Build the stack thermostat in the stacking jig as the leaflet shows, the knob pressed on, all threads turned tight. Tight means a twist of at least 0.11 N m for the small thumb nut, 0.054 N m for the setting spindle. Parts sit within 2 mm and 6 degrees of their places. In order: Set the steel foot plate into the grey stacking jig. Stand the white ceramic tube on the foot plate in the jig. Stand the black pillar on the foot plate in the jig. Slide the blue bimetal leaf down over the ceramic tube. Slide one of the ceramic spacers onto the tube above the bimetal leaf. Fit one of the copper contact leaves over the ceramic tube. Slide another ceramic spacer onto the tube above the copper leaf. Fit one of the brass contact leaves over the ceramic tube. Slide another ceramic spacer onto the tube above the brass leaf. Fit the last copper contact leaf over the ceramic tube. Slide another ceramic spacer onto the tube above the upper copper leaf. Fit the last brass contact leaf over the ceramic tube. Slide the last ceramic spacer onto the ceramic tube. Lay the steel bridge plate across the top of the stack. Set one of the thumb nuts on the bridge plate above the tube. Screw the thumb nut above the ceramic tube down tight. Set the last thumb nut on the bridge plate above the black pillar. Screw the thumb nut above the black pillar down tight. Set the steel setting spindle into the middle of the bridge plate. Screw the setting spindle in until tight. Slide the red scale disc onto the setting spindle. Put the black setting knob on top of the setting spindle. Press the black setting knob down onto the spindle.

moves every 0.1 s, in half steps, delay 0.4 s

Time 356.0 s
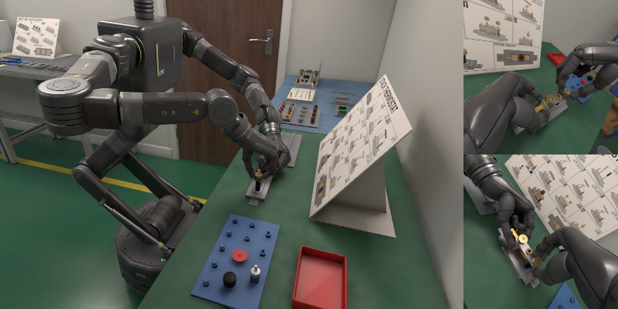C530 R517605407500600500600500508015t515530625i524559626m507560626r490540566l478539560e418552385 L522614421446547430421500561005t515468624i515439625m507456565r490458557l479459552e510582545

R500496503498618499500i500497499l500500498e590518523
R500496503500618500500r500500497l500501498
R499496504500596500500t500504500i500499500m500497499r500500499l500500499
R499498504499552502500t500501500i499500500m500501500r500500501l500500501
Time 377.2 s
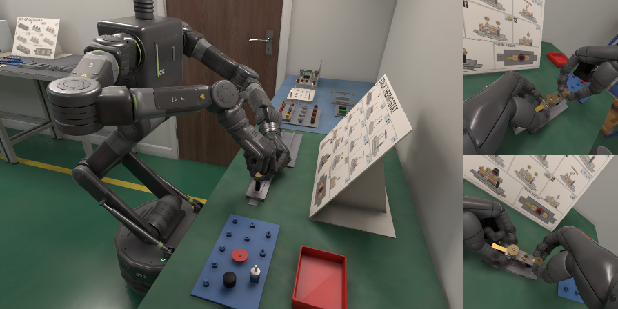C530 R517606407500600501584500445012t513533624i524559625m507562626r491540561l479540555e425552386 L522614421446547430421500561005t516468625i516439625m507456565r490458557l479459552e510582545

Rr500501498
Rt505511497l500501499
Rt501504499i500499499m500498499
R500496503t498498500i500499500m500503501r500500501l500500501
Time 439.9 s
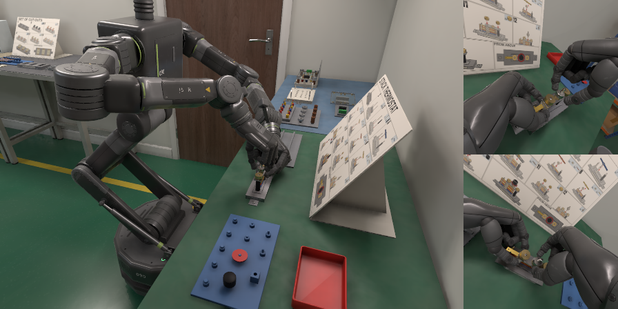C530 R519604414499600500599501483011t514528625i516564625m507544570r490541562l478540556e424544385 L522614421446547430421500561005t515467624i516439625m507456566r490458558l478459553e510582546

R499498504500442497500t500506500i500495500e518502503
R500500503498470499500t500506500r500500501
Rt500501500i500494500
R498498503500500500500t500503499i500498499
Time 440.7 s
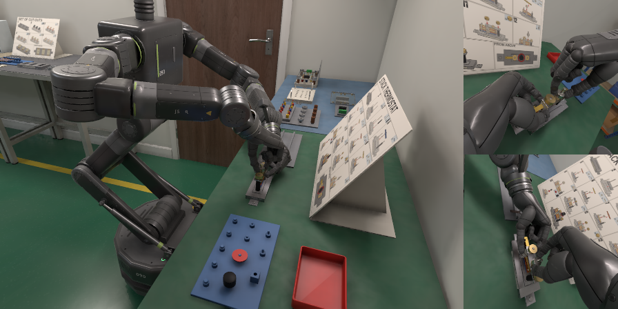C530 R519604414500600500584500555006t515531625i515561626m506544574r490540566l479539559e425545385 L522614421446547430421500561005t515467624i516439625m507456566r490458558l478459553e511582546

R498500503500588500500m500500497r500500497
R500498503500590500500
R500498503500598500500m500500497r500501498l500501499
R500498503500610500500
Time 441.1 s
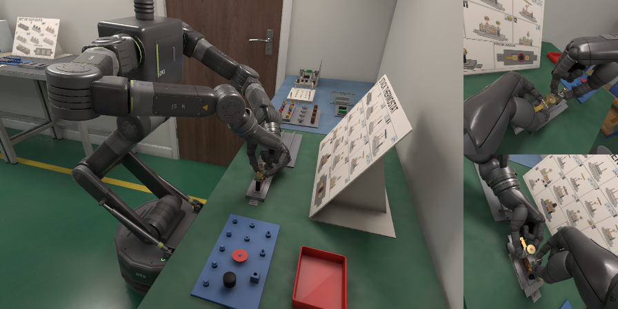C530 R519604413500600500597500523005t515533625i516561625m506544571r490540563l479539557e422544385 L522614421446547430421501561005t515467624i516439625m507456566r490458558l478459553e511582546

R500498503500620500500
R500498503500630500500m500500499r499501499l500501499e607504536
R499498502498618499500t501504499i500496499 Lt501494499
R498498503497574500500t500501500i500499500m500500501r500499500l500499500
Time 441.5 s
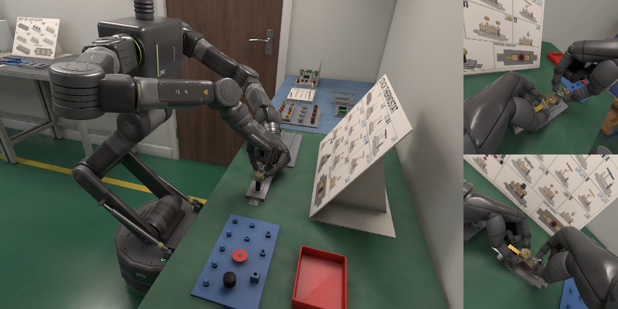C530 R519604414500600500593500464005t514533625i516561626m506544568r491540560l479540554e429544386 L522614421446547430421500561005t515467624i516439625m507456566r490458558l478459553e510582546

Rt500499500i500501500m500500501r501499501l500499501
Rt501499500i500502500
Rt501498500i500502500
Rt501497500i500503500
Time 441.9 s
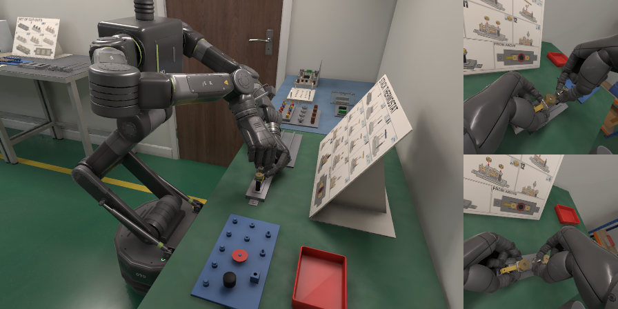C530 R519604414501600500541500409005t514532625i515561626m506545567r490541559l479541554e445545392 L522614421446547430421500561005t516468624i516438625m507456566r490458558l478459553e511582546

Rt500496500i500503500
Rt500498500i499502500m500500502r499500502l500500502
Rl500499504
Rm500500502
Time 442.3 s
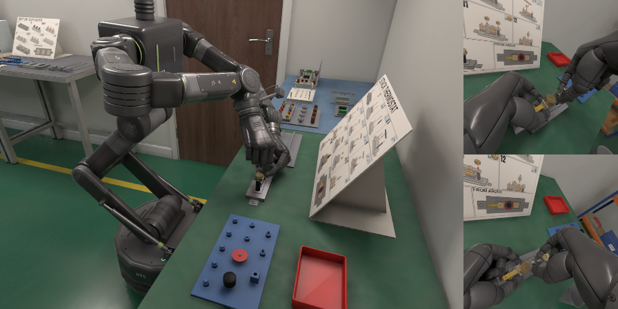C530 R519605414500600500536500407009t514530625i516563626m506545568r491540560l478540554e446545392 L522614421446547430421501561005t516468624i516439625m507456566r490458558l478459553e511582546

Rm500500502r500500502
Rm500500502r500500502l501500502
Rm500500502r500500502
Rm500500502r500500502
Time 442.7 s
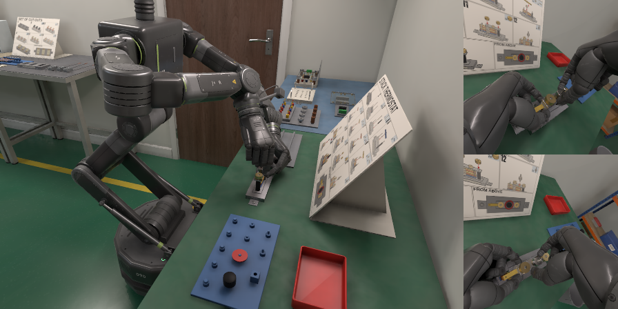C530 R519605414500600500536500407012t514528625i515566626m506544569r490540562l478539557e446545392 L522614421446547430421500561005t516468624i516439625m507456566r490458558l478459553e511582546

Rm500500502
R499496502500498500500r500500501
R502496501500462500500m500500502
R502496501500414500500
R499496502500378500500e396492462
R496496502500370500500
R499496502501380498500e416486479
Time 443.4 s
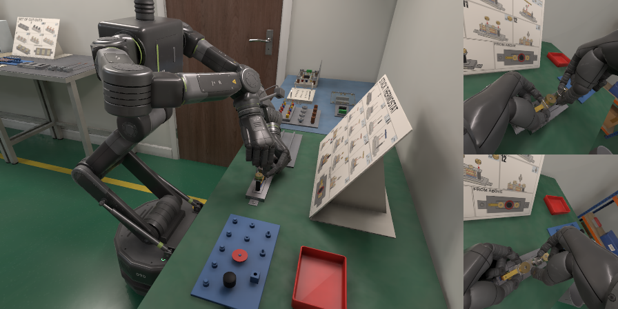C530 R519605414500600500536500407012t514528625i515566626m506544573r490540566l479539560e446545392 L522614421446547430421500561005t516468624i516439625m507456566r490458558l478459553e511582546

R500498503501396498500
R500496503501408498500
R499498502500414497500
R500496500500418497500
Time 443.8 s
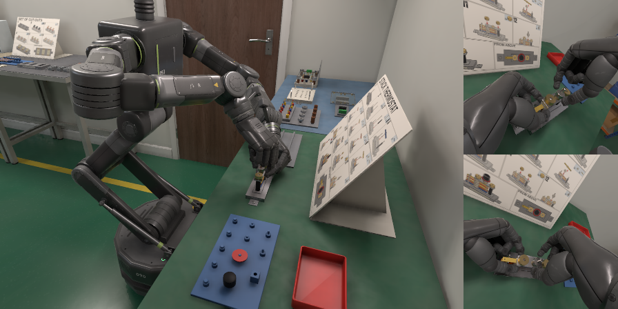C530 R519604414499600500590501457012t514528625i515566626m506544574r490540566l479539560e427544386 L522614421446547430421501561005t515468624i516439625m507456566r490458558l478459553e510582546

R500496500501420498500
R500496503501426498500t501505500i501495500
R499498504501450498500t501507500i501494500
R498500503t501507500i501493500
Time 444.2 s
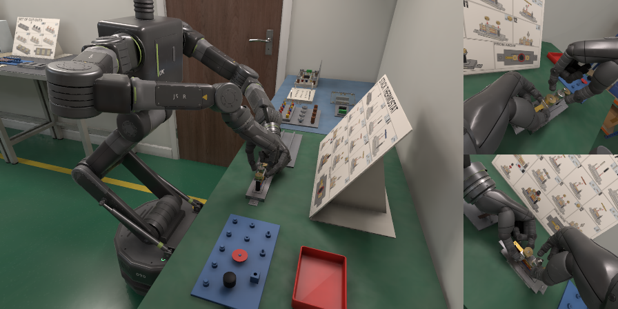C530 R519604414500600500599500516012t514528625i515566626m506544574r490540566l479539560e423544385 L522614421446547430421500561005t516468624i516439625m507456566r490458558l478459553e510582546

Rt500501499i500494499
R498500503499506502500t500505498i500496499
R499500504499534502500t501510497i501493497m500499498r500500498l500500498
R498498503499562502500i501494498m500500497r500500497l500500497
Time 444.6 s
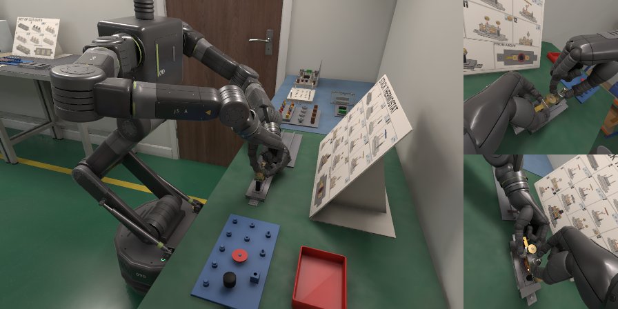C530 R520604413500600501584499554007t515531625i516561626m506544574r490540566l479539560e425545385 L522614421446547430421500561005t516468624i516439625m507456566r490458558l478459553e510582546

R498498503500578500500t501509498m500500497r500500497
R498498503500582500500m500500497r500500497l501500497
R500498503498586499500t502508498i501493498m500500497r500500497
R500498503498592499500
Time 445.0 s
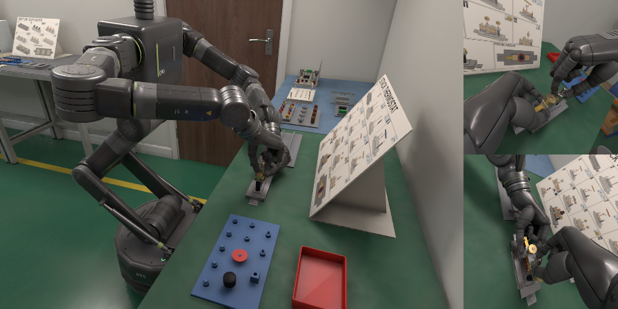C530 R520605414499600500590501543005t514532625i516560625m506544573r490540565l479539559e424544385 L522614421446547430421500561005t516468624i516439625m507456566r490458558l478459553e510582546

R500498503498602499500m500500497r500501498l500501499
R500498503500612500500
R500498503500624500500
R500498503500632500500t503507498m500500499l500501499e608504538
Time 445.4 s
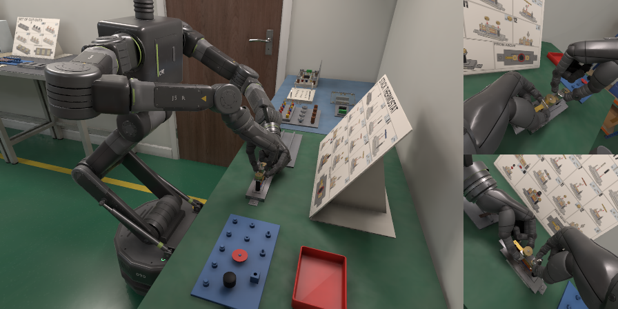C530 R519605414499600500600501490005t513532625i516560626m507544570r490540561l479539555e424544385 L522614421446547430421500561005t516468624i516439625m507456566r490458558l478459553e510582546

R500498503498606499500t501504499i500497499
R499496504497558500500t500500501i500501500m500500501l500499500
R498496503499488502500t500499500m500500501l500499501
R496496502500424503500t501498500i500501500
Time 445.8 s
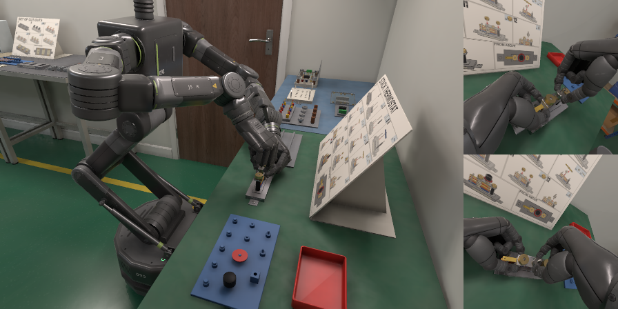C530 R519605413500600501567500426005t513532625i516560626m507544567r490541559l479540554e439546389 L522614421446547430421500561005t516468624i516438625m507456566r490458558l478459553e510582546

R497496500500384503500t501498500i500502500e402492461
R496496502500372500500t500497500i499503500
R498496503500378500500t500497500i500503500e413490477
R499496502500394497500t501498500i500502500m500500502r500500502l501500502
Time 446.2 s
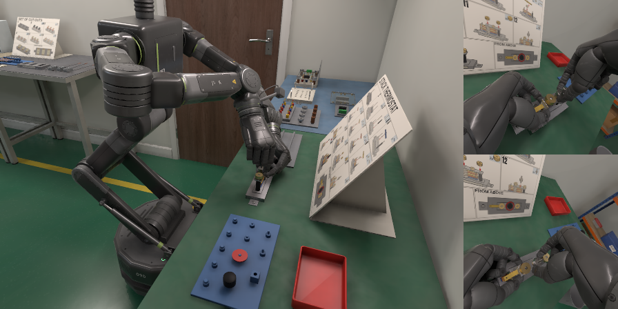C530 R520604414501600500546500411007t513531625i515562626m507544568r490541559l478540554e441545390 L522614421446547430421500561005t516468624i516438625m507456566r490458558l478459553e510582545

R500496503501406498500t501500500r500500503l501499503
R500498503501414498500m500500502r500500504l500499504
R502496501501416498500m500500502l500500502
R500496500501418498500r500500502l500500502e509500501
